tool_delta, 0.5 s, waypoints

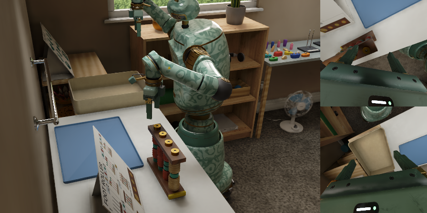R -118 522 1848, -1 100 0, 16 1 -99, 110. L -23 680 1236, -1 100 0, 30 0 95, 86. Base. Camera 933, 0 47 88, 100 -1 0

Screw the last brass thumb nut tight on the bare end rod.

R500500500 L570562465500499462522 B500500500
